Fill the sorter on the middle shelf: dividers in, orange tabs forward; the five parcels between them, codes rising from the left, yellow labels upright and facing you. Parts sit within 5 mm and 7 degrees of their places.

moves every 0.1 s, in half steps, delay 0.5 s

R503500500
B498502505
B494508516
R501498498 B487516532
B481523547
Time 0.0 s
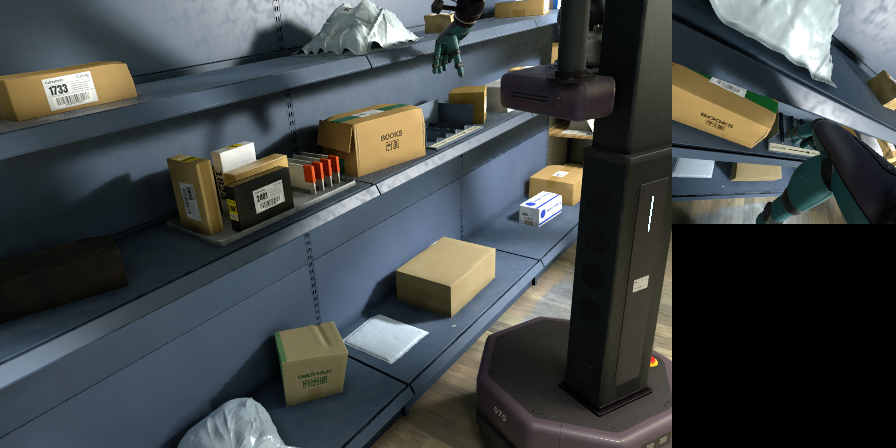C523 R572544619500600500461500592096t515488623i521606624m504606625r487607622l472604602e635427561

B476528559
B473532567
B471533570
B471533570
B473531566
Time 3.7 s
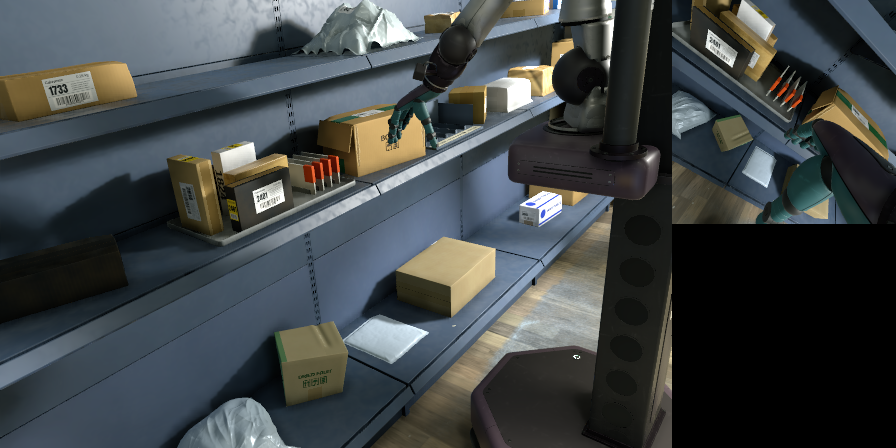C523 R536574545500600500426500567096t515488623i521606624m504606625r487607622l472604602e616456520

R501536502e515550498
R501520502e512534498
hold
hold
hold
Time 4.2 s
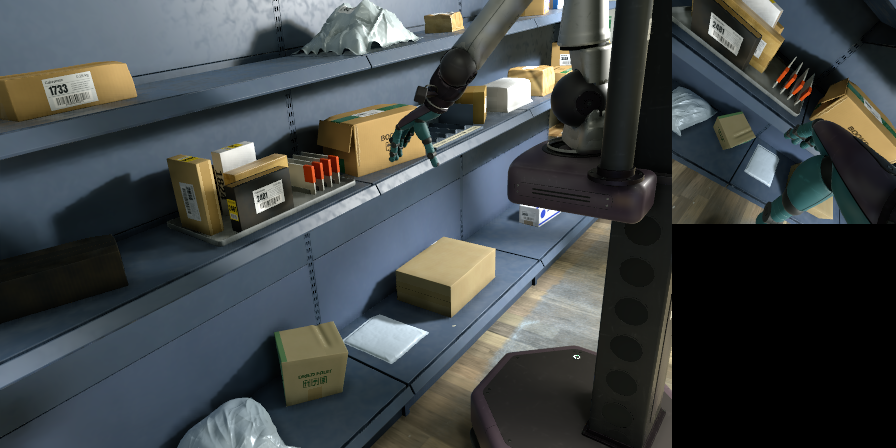C523 R536585545500600500426500567096t515488623i521606624m504606625r487607622l472604602e616467520

hold
hold
R503500501
Ri501500500m501500500r500484501l500495502
Ri502500500r500456492l502471507
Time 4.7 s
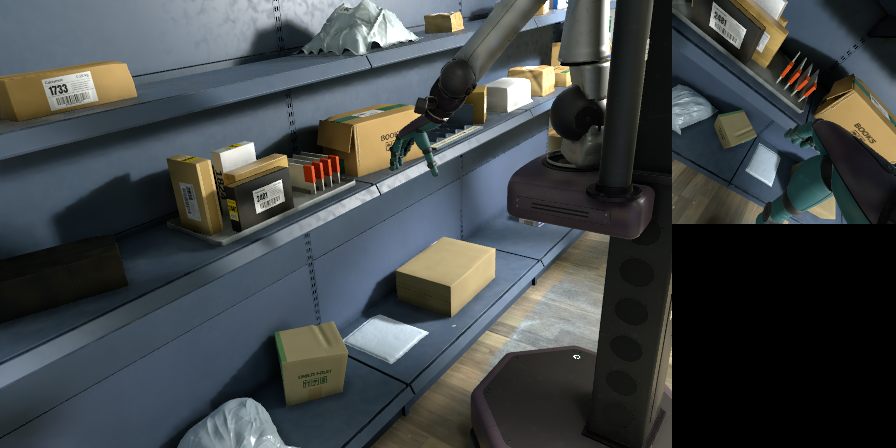C523 R536588545500600500426500567096t515488623i521606624m504606625r487607622l472604602e618472519

Rm502500500r502437465l506442492
Ri502500500r503451448l507441464
Rr503476456l505465455
Rr501496478l501492466
Rl500500486
Rt500503501i500496501m500496500r500501496l501500494
R498502505496506502500t500512501i500485501m500488500
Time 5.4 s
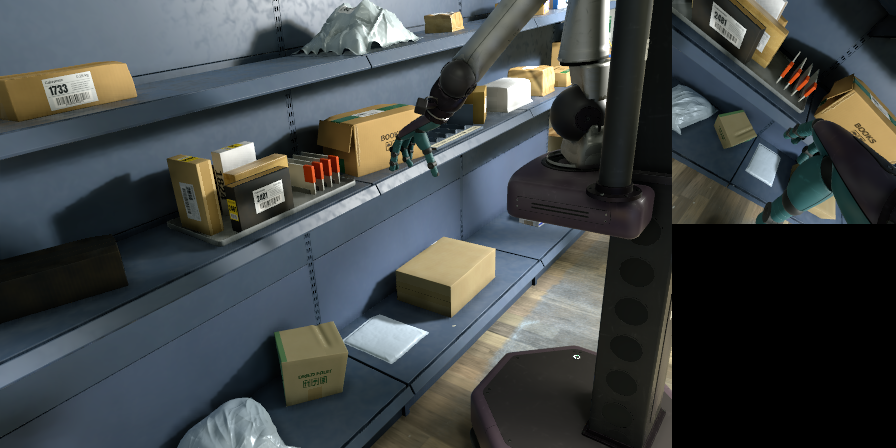C523 R536589545500600500426500567096t515488623i523605624m505606625r488551603l475560605e618472519

R492502511494514506500m500488500
R482504521490524510500t500513500i500489500m500488500
R475506530486534517500t500511500i500490500m500488500
R471508539483540523500t500513500i500488500m500488500
R467508543481544527500t500514500i500489500m500488500
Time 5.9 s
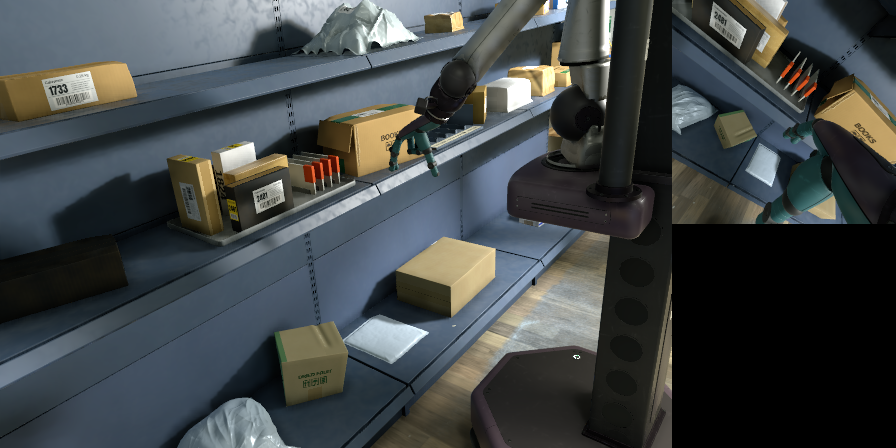C523 R536589545500600500426500567096t515489623i524603625m506604625r490540568l479539561e617472519

R465506549479546532500t500512500i500488500m500488500
R465504552480546534500t500510500i500488500m500488500
R467504552482544537500t500509500i500487500m500488500
R466504551485544538500t500509500i500494500m500488500
R466504551486544542500t500510500i500494500m500495500
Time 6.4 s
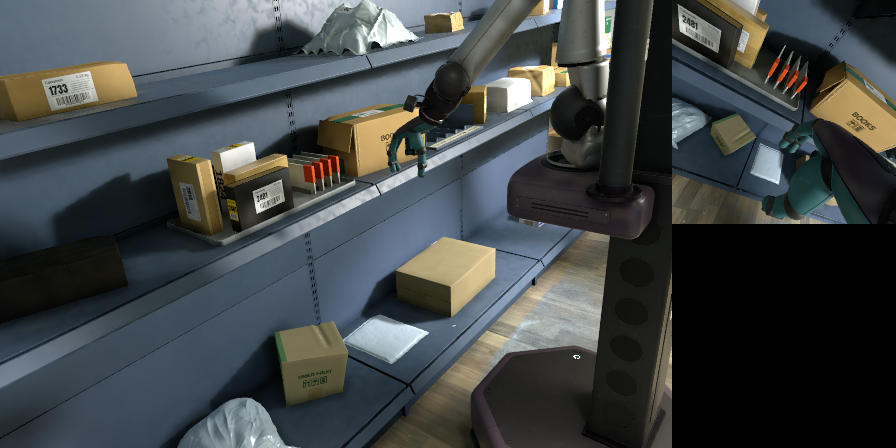C523 R532590550490599493441500581058t515509624i524581626m506584625r490540567l479539560e611472520

R465502552489544543500t500503500m500495500
R464502550490544544500t500504500
R464502550493544545500t500504499i500497499m500496499r500500499
R464504547495544544500t500502500i500499500m500499500
R464506547499544544500t500501500
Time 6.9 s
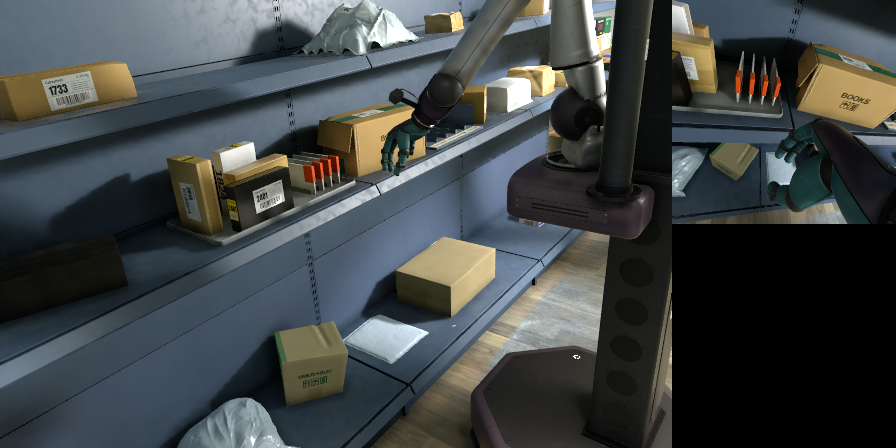C523 R523591560463592488468500595026t515525624i524566626m506566626r490540567l479539560e601474522

R464506547502544545500i500501500
R463506545504544544500
R463506545507544542500
R462506546510544543500
R462506546512544542500
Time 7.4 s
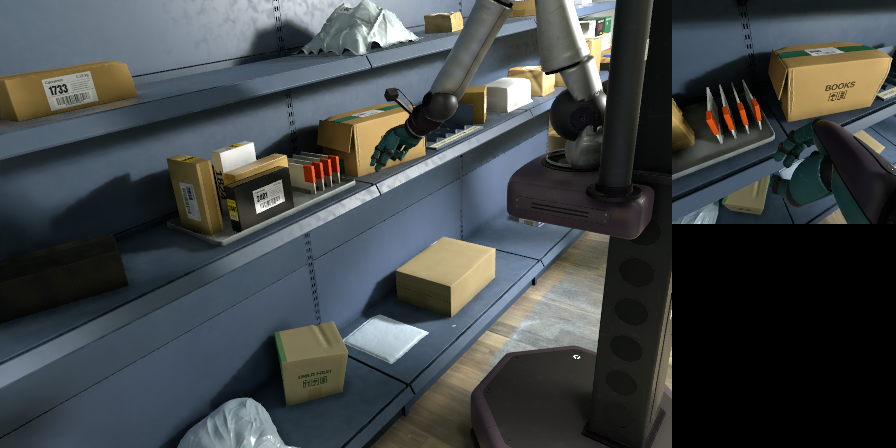C523 R515591570436577499498500600016t515531624i524562625m506562625r490540566l479539560e590478529

R461506545513542541500
R464506543516540537500
R467506539517538534500
R472506532515532528500
R480504525512526521500
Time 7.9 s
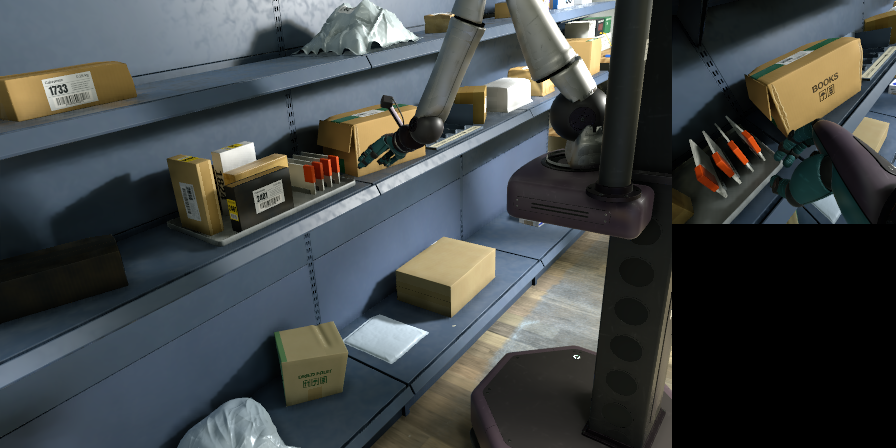C523 R506592581420555524529500596017t515530624i524563625m506563626r490540566l479539560e573487533

R488502516
R495500507504508507500
hold
hold
R503498501
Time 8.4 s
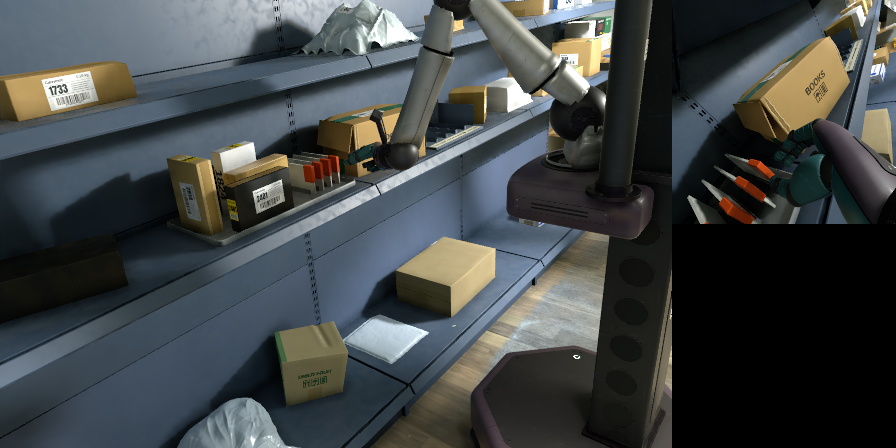C523 R499592590419531550552500585017t515530624i524563625m506563626r490540566l479539560e558499534

hold
hold
hold
R505498502
R505496502
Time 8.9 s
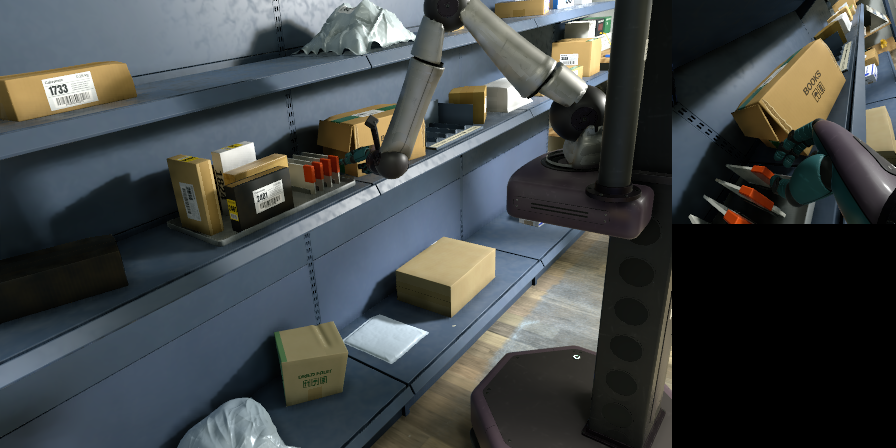C523 R497592592421527554557500582017t515530624i524563625m506563626r490540566l479539560e557501534

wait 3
R490504508
R478510514502500499500
R470512521
R472510520
R476508518
R479506516
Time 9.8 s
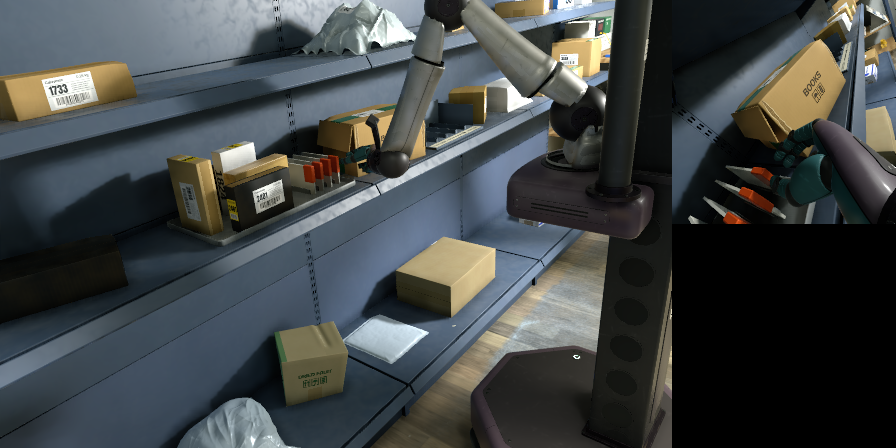C523 R498592592421527554557500582017t515530624i524563625m506563626r490540566l479539560e557501534

R485506510
hold
hold
hold
hold
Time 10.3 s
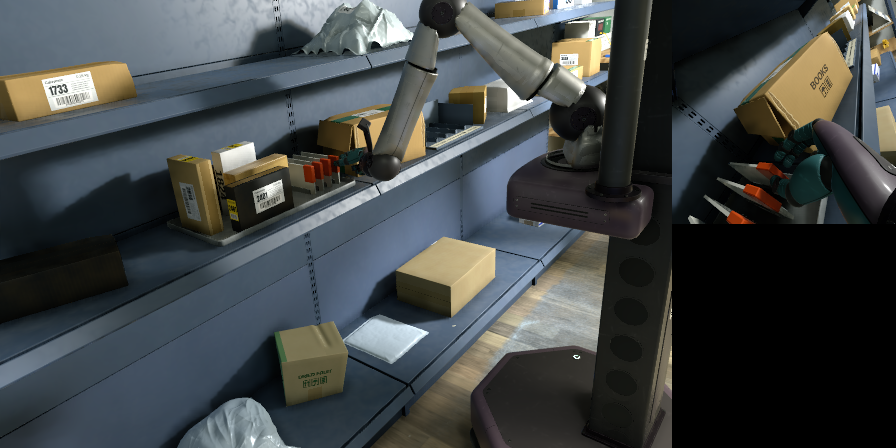C523 R492594596421527555557499582017t515530624i524563625m506563626r490540566l479539560e554505536

Rt500505500i500495500m500495500
hold
Rt500505500i500495500m500494500
Rt500505500i500495500m500494500
Rt500500499i499500500m500494500
Rt500506498i499498499m500498498
R503498501t501515495i499495497m500495496r500500498l500500498
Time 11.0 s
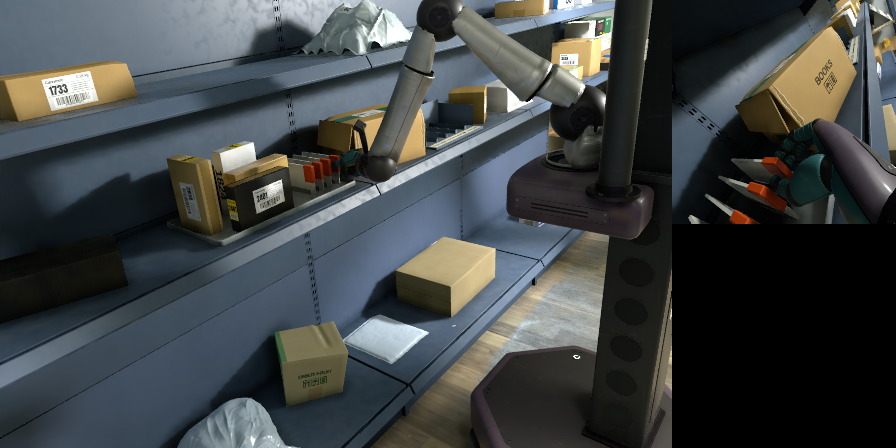C523 R490595597421527555557499582013t515532624i524561625m506561626r490540566l479539560e553506536

Rt502523492i499491497m500492495r500500497
Rt502522492i498490496m499491495l501500497
Rm499490495r500500497
Rr500500497l501500497
hold
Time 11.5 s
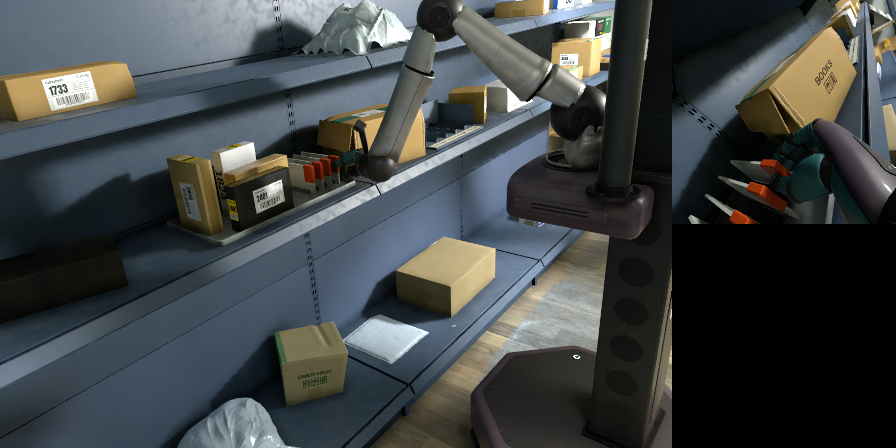C523 R490595597421527555557499582008t515533624i523558625m506556626r490540566l479539560e553506536

Rr500500497l500500498
Rr499500497l500500498
hold
hold
R503482501502500504500r500501498l500501498
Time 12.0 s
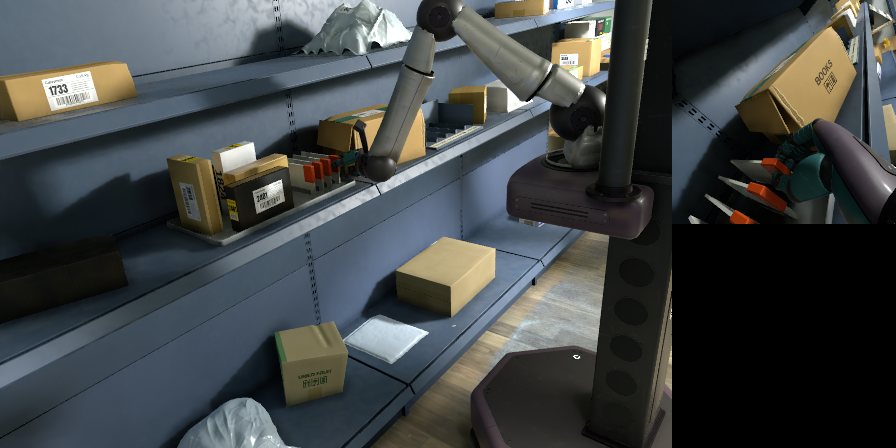C523 R490595597421527555557499582006t515536624i523557625m506556625r491540561l480539555e553506536

R504464500503500505500
R504444495503504505500
R507432492503506505500
R508410489502510504500r500502499l500501499
R512392493502514504500
R515374506501516502500
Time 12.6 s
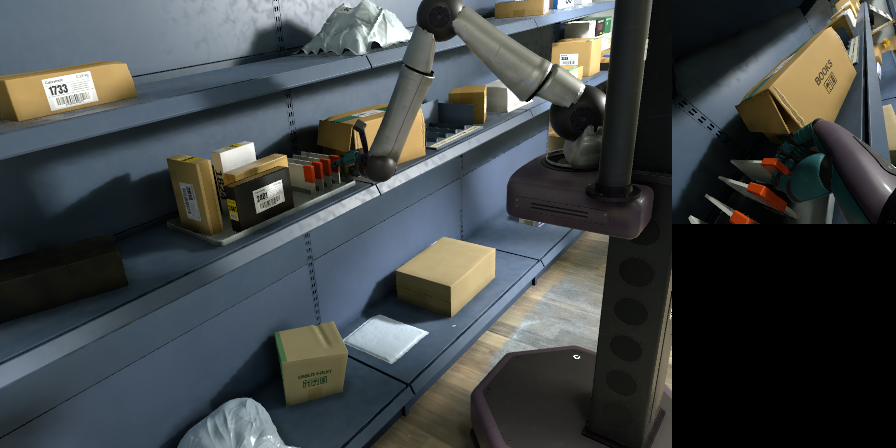C523 R490594597421526555557499582006t515536624i523557625m506556625r490540558l479540552e554505536

R519368522501516502500
R525378537501514502500
R532396549501512502500
R540420556501510502500
R548440562501508502500
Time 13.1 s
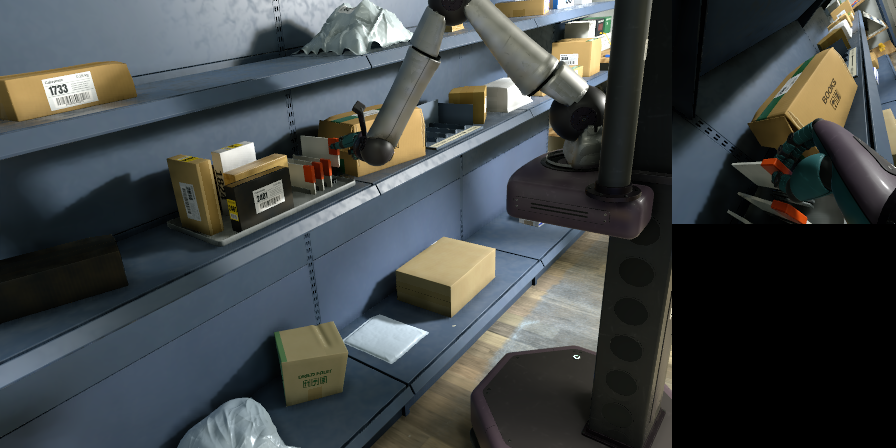C523 R492578596423523560562500579006t515536624i523557625m506556625r490542556l478541551e563494533

R562458571500508500500
R577468581500508500500
R590480589500508500500
R599488596500508500500
R606494601500508500500
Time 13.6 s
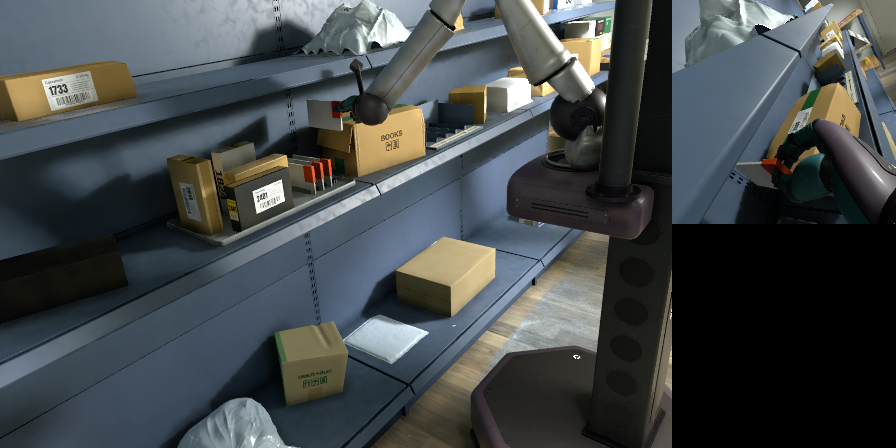C523 R497556604429522566568500573006t515536624i523557625m506556625r490542556l478541551e576485533

R609500602
R611502601500506500500
R611504601500506500500
R612504600500508500500
R612502600501508502500
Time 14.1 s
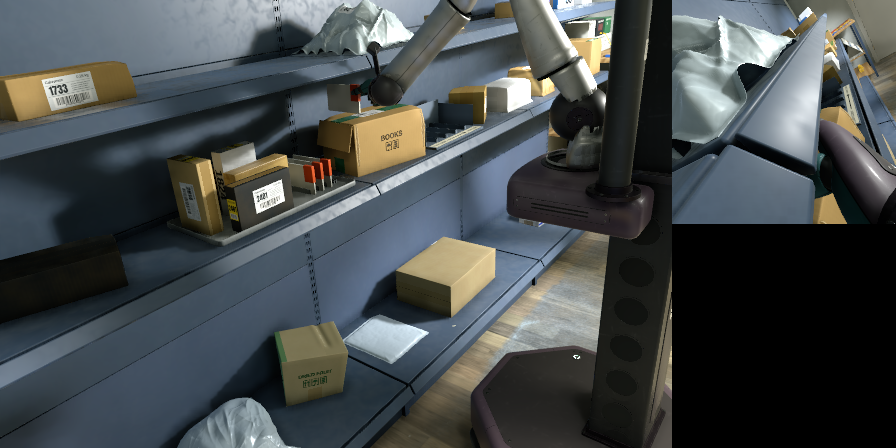C523 R513551621432523570572500569006t515536624i523557625m506556625r490542556l478541551e584481536

R611502598
R610504597501506502500
R608508596
R604514593
R604524593499500498500
